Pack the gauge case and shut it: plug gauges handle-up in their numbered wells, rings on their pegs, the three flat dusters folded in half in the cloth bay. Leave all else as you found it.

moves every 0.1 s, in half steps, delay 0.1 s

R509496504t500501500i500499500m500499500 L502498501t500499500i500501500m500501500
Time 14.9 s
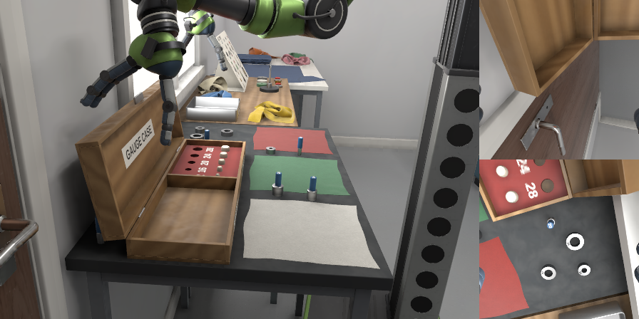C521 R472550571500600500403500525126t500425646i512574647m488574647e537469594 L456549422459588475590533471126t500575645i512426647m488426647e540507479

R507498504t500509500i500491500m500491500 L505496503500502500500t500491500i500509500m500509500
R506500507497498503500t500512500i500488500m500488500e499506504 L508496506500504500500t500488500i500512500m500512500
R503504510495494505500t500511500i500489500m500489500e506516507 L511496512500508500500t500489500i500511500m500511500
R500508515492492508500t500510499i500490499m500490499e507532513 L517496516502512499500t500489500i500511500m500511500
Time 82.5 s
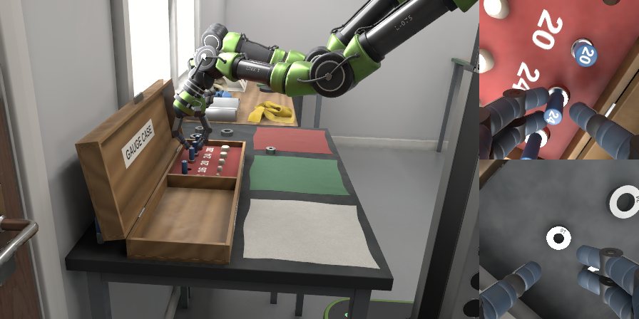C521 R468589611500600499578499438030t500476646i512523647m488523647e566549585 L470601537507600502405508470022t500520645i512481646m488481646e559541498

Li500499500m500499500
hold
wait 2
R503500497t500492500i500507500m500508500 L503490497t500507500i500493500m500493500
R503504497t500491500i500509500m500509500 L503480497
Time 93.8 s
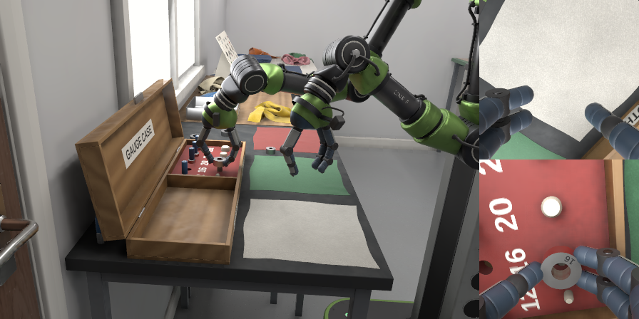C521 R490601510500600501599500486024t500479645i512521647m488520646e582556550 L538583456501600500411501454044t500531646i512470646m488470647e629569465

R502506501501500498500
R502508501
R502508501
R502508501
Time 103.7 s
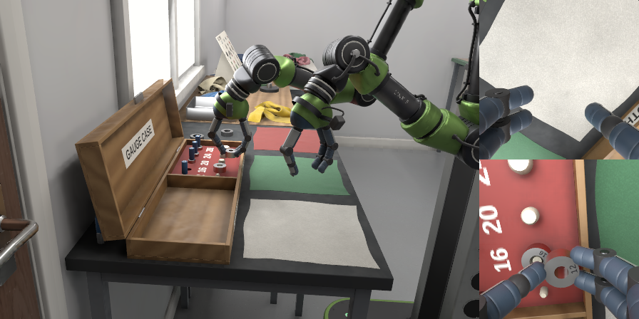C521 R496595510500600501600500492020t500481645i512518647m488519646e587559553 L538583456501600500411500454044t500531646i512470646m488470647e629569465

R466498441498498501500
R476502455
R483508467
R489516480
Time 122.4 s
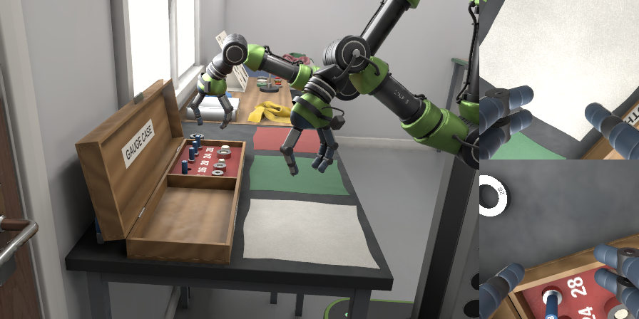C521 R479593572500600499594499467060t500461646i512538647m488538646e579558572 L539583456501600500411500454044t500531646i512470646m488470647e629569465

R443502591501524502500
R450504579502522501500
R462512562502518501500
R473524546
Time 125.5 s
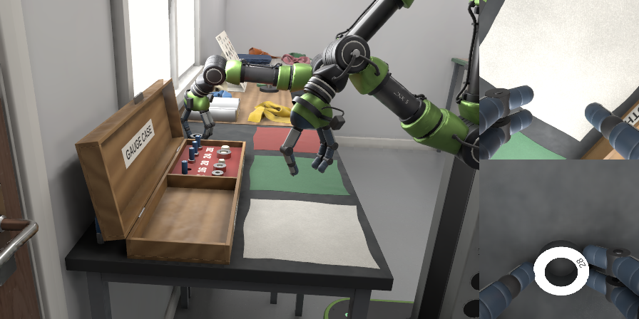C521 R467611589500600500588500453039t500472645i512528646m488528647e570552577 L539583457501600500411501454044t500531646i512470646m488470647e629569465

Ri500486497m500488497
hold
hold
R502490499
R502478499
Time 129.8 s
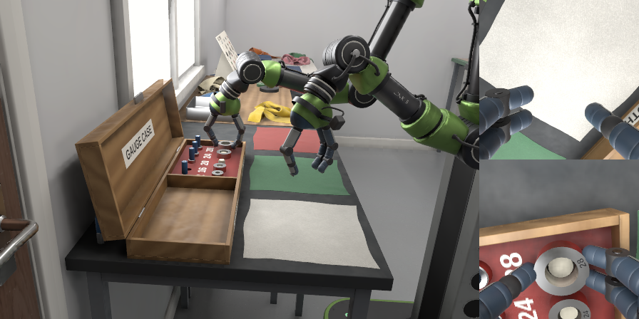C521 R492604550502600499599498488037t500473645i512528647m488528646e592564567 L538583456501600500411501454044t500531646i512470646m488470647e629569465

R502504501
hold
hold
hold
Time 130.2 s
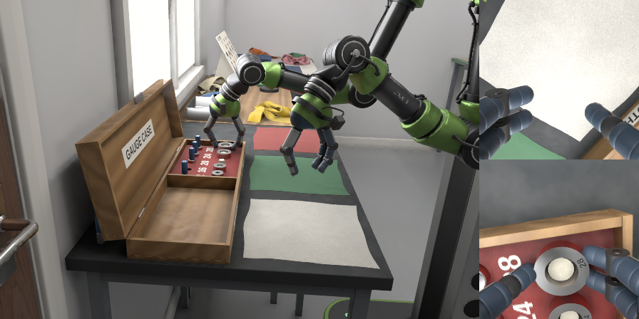C521 R492605550502600499599498488037t500473645i512528647m488528646e592564568 L539583456501600500411501454044t500531646i512470646m488470647e629569465

Rt500510498i500490498m500491498
Rt500503499i500497499m500497499
Rt500499500i500501500m500501500
Rt500498500i500502500m500502500
Rt500497500i500503500m500503500
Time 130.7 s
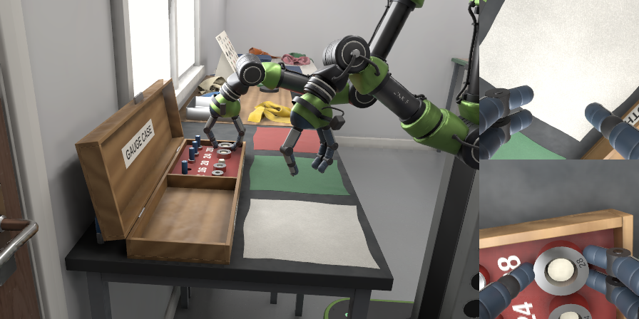C521 R492605550502600499599498488040t500471645i512529647m488529646e592564568 L539583456501600500411501454044t500531646i512470646m488470647e629569465

Rt500497500i500503500m500504500
Rm500503500
Rt500498500
R500500500
hold
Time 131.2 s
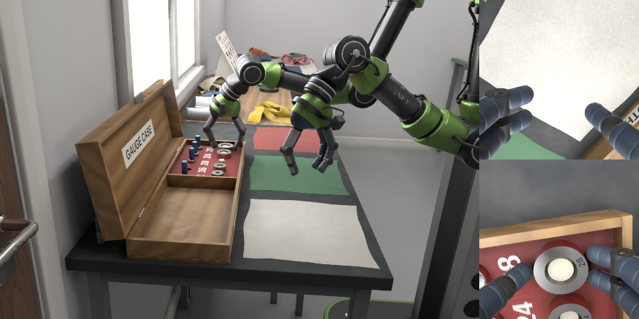C521 R492605550502600499599498488047t500468645i512532647m488532646e592564568 L539583456501600500411501454044t500531646i512470646m488470647e629569465

Rt500499500
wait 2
R502490501t500502500i500498500m500498500 L502500508501502502500t500501500i500499500m500499500
R502480501t500506499i500495499m500496499 L504502514501504502500
R502464501t500502500i500498500m500499500 L505506526500508500500
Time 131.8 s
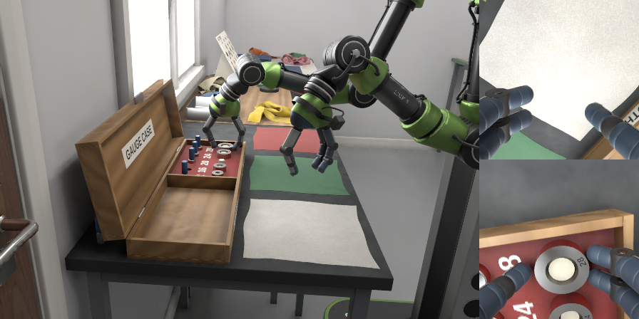C521 R492605550502600499599498488047t500468645i512531647m488532646e592564568 L538583457500600500411500455045t500531646i512470646m488469647e629569465

R504452501t500499500i500501500 L506508538500512500500
R512444499t500497501 L505512552500518500500
R524446498i500501500 L506516563500522500500
R544460495 L508518570500524500500
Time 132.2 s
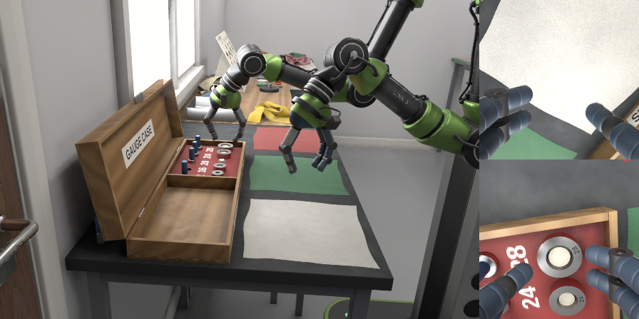C521 R493597550501600499599498488045t500468645i512531647m488531646e591564567 L539585463500600500408500461046t500532646i512469646m488469647e631569464

R562476492500498500500 L509520574500524500500
R582490491500496500500 L510520576502526499500
R596496489 L508520578502526499500
R609500488500496500500 L508518578502526499500
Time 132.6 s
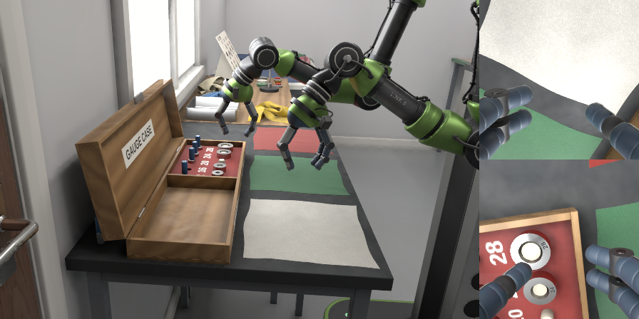C521 R503593549501600499599499489046t500468646i512531647m488531646e597566568 L540588475501600499403500475046t500532646i512469646m488469647e633569462

R614500487500496500500 L508520578502526499500
R618502486 L508518577502526499500
R618502486499496498500 L507520575502526499500
R612502487499496498500 L508518568502526499500
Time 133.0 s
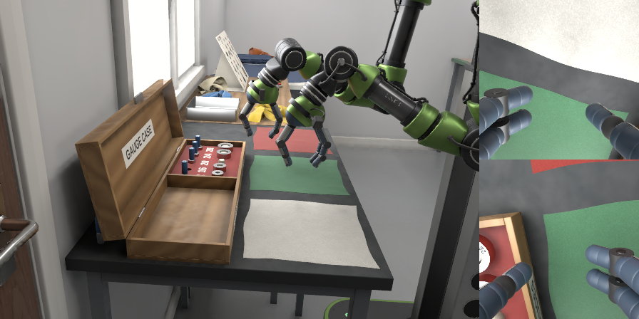C521 R521594547500600499600499491046t500468646i512531647m488531646e612569571 L540591487501600500401501489046t500532646i512469646m488469647e632569460

R603502490501496498500 L507516560502526499500
R589502491501496498500 L506516548502522499500
R574506491499496498500 L504518538500516500500
R558512493 L504522530
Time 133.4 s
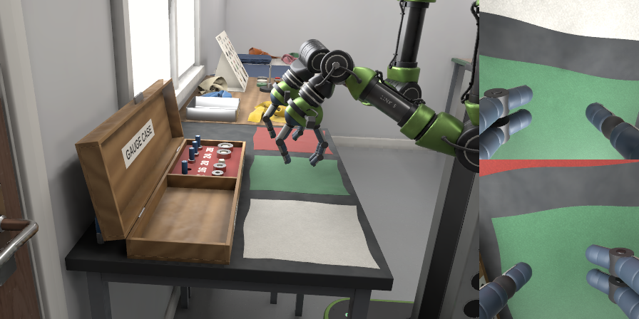C521 R537594545501600500600499493046t500468646i512531647m488531646e626570576 L541594497501600500400501503046t500532646i512469646m488469647e630569459

R546522494500498500500 L503528526
R532532496 L503532520
R522538496 L504538514
R512542499 L504540507
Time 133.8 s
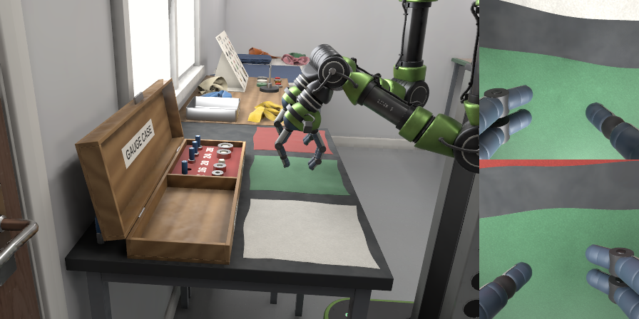C521 R544598544501600500600499495046t500468646i512531647m488531646e634569580 L541599501501600499400501505046t500532646i512469646m488469647e629569459

R508546500 L503542503
R504546499 L502542501
R502546499 L502540499
R502538499 L502534499
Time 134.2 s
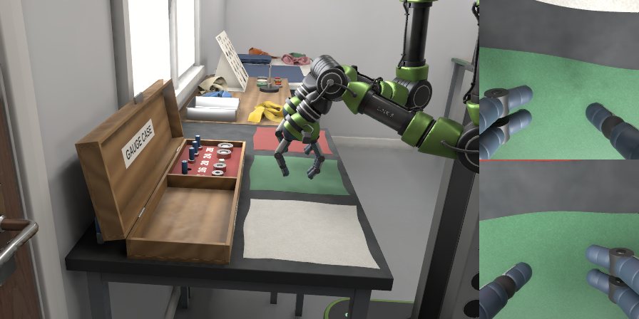C521 R545605544501600500600499495046t500468646i512531647m488531646e636569581 L541606502501600500400501505046t500532646i512469646m488469647e630569458

R502532501 L502526499
hold
hold
R502502499 L502502499
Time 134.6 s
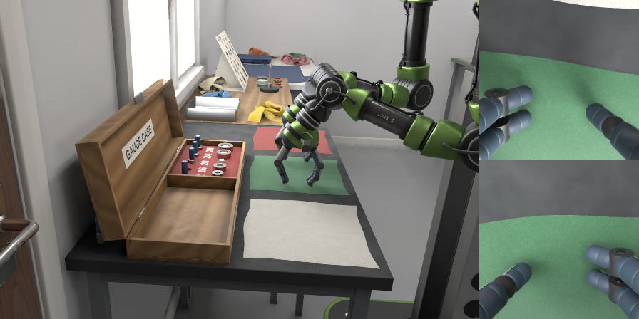C521 R545610544502600500600498495046t500468646i512531647m488531646e638569582 L542610502501600500400502505046t500532646i512469646m488469647e631569457

L502500499
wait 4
R501500498
hold
hold
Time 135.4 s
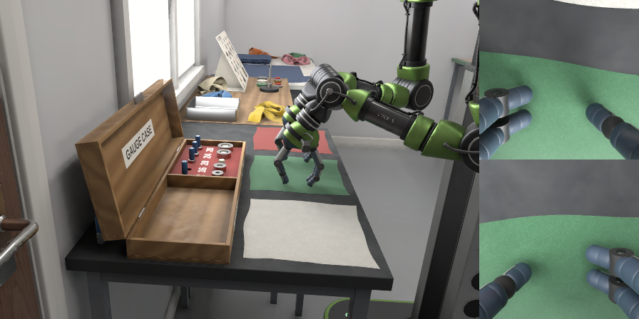C521 R545610544501600500600499495046t500468646i512531647m488531646e638569582 L542610502501600500400501505046t500532646i512469646m488469647e631569457

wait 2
L502500499
R502502501 L502504499
R502504501 L502506499
R502506499 L502506499
R502506499 L502506499
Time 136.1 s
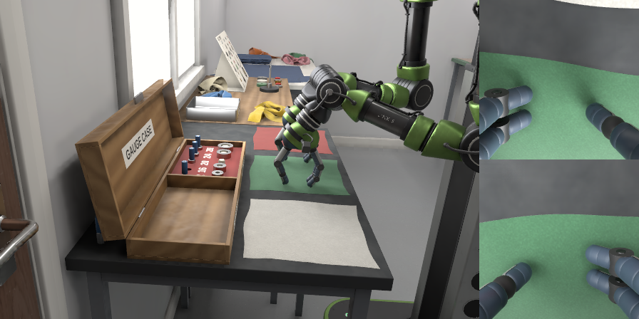C521 R545611544501600500600499495046t500468646i512531647m488531646e638569582 L542611502501600500400501505046t500532646i512469646m488469647e631569457

hold
L502504499
hold
hold
Rt500504500i500496500m500496500 Lt500496500i500504500m500504500
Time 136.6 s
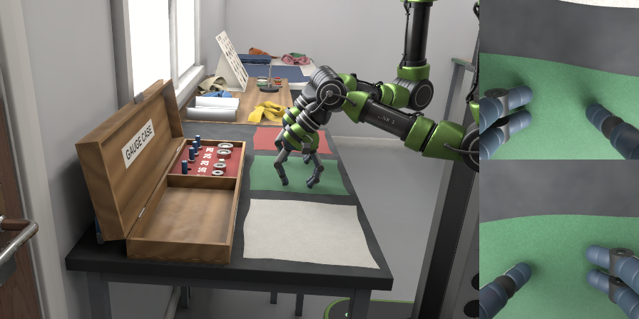C521 R545612544501600500600499495046t500468646i512531647m488531646e638569582 L542612502501600500400501505046t500532646i512469646m488469647e632569457

Rt500505500i500495500m500495500 Lt500495500m500505500
Rt500505500i500495500 Lt500495500i500504500m500505500
Rt500505500i500495500m500495500 Lt500494500i500504500m500505500
Rt500505500i500495500m500496500 L504502501t500499499i500504500m500505500
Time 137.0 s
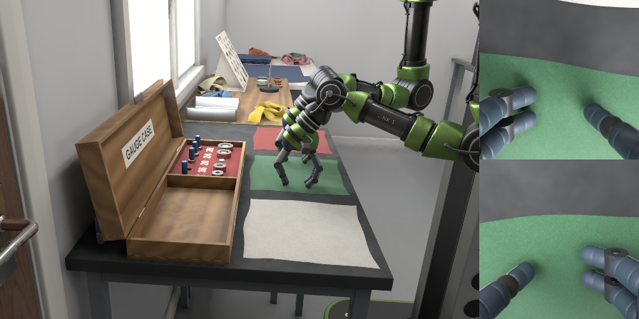C521 R545612544501600500600499495039t500471646i512526647m488526646e638569582 L541612502501600500400501505040t500530646i512473646m488474647e632569457

Rt500506500i500495500m500496500 Li500504500m500505500
Rt500506500i500495500m500496500 Li500504500m500505500
Rt500506499i500495500m500496500 Li500504500m500505500
Rt500506499i500495500m500496500 Lt500501500i500504500m500505500
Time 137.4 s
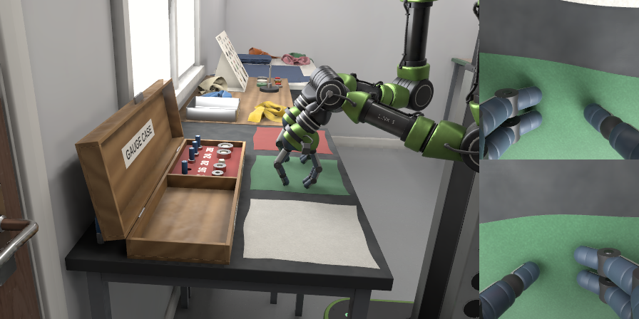C521 R545612544501600500600499495029t500475646i512521647m488522646e638569582 L542612502501600500400501505035t500530645i512478646m488479647e632569457

Rt500506499i500495500m500496500 Li500504500m500505500
Rt500505500i500495500m500496500 Li500504501m500506500
Rt500505500i500495500m500496500 Li500504501
R500500500t500504500i500495500m500496500 Li500505500m500501499
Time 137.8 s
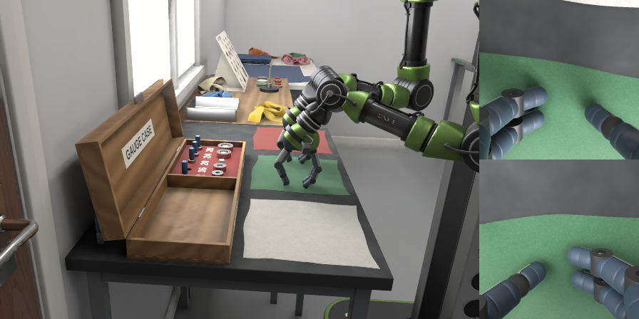C521 R545612544501600500600499495018t500481645i512515647m488517646e638569582 L542612502502600500400502505033t500531645i512482647m488480647e632569457

Rt500505500i500495500m500496500 Li500506499m500501499
Rt500505500i500495500m500496500 Li500506499
Rt500505500i500495500m500496500 Lt500497500i500504499m500503499
Rt500506500i500495500m500496500 Lt500489497i500509496m500509497
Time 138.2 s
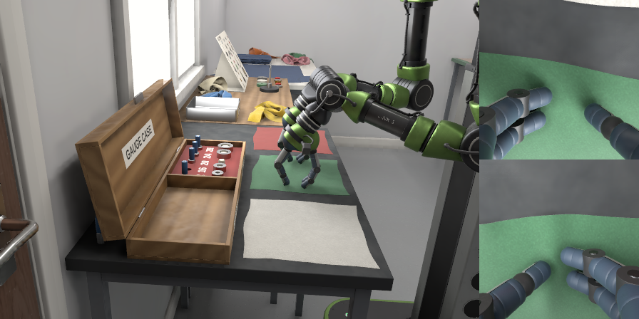C521 R545612544501600500600499495009t500485646i512509647m488513646e638569582 L542612502502600500400502505029t500530645i512486647m488482646e632569457

Rt500506500i500495500m500496500 Lt500481494i500513494m500515494
Rt500506499i500495499m500495500 Lt500480493i500514494m500516494
Rt500501499i500494499m500495500 Lt500486495i500511496m500512496
Ri500494499m500495500 Lt500505505i500495505m500495505
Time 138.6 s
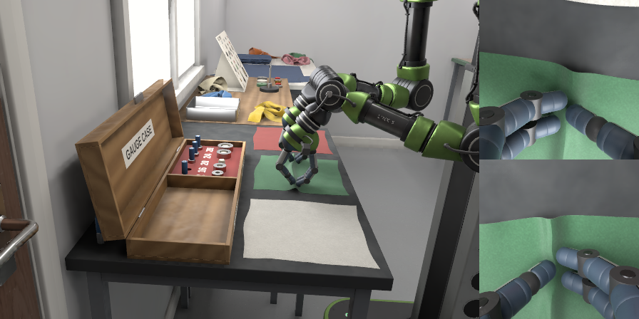C521 R545611544501600500600499495001t500489646i512506647m488508647e638569582 L542612502501600500400501505000t500512639i512499641m488496641e632569457

Rm500495500 Lt500507507i500494506m500494506
Ri500499499m500495500 Li500496505m500496505
Rt500502500i500497499m500499500 Lt500500502i500502502m500501502
R500500500t500510496i500491496m500494497 Lt500497501i500504501m500504501
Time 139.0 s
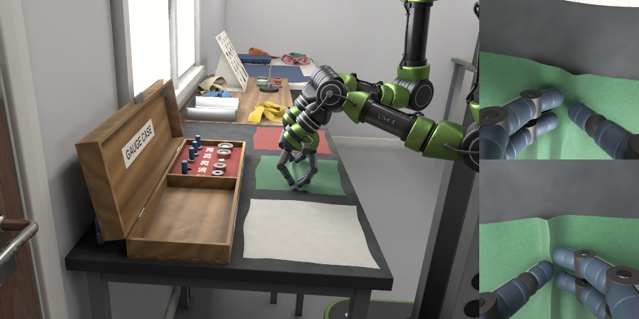C521 R545611544501600500600499495000t500487646i512504647m488503647e638569582 L542612502501600500400501505005t500516645i512495646m488493646e632569457

Rt500518491i500485493m500489493 Lt500496500i500504500m500505500
Rt500521489i500483491m500485492 Lt500495500m500506499
Lt500495500
Lt500495500
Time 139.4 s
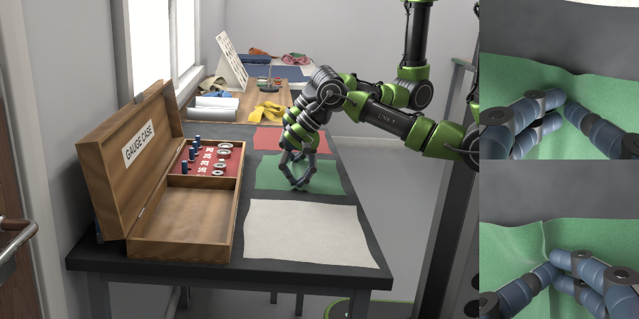C521 R545611544501600500600499495000t500491644i512501646m488501645e638569582 L542612502501600500400501505000t500512645i512497647m488497647e632569457

Lt500495500m500502500
Lt500495500
Lt500494500
Lt500494499
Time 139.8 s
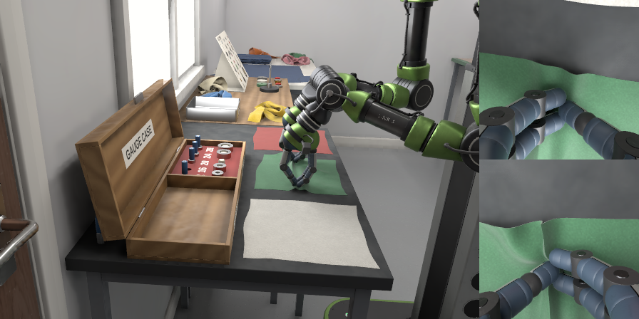C521 R545611544501600500600499495000t500491644i512501646m488501645e638569582 L542611502501600500400501505000t500508646i512498647m488498647e631569457

Lt500496499i500503499m500503499
Lt500489494i500510495m500509495
Lt500482490i500516492m500515492
R502498501 L504500499t500478487i500518490m500518490
R502494499 L502496499t500480488m500517491
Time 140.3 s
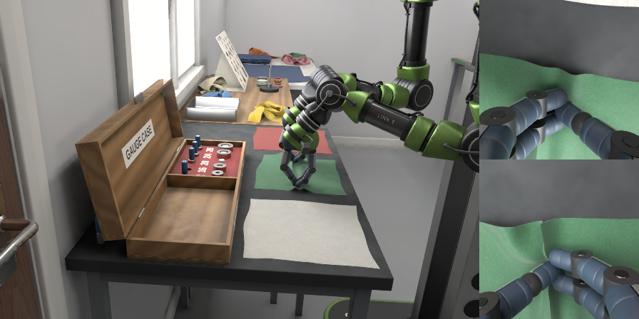C521 R545611544501600500600499495000t500491644i512501646m488501645e638569582 L542612502501600500400501505000t500505645i512499647m488499646e632569457

R502492499 L500492500
R500490500 L500490500
R500488500 L500488500
R500488500 L502488499
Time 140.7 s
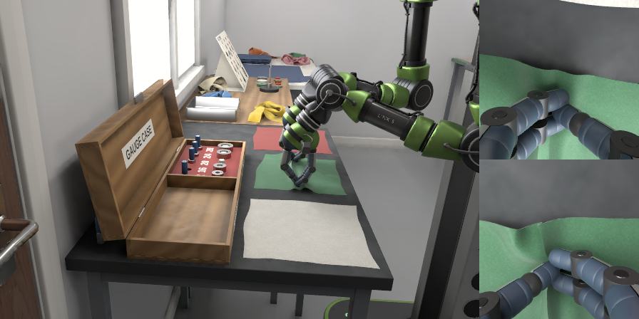C521 R545610544501600500600499495000t500492644i512500646m488500645e638569582 L542611502501600500400501505000t500503644i512500646m488500646e631569457

R502490499
hold
hold
L502498501t500502501i500496500m500496500
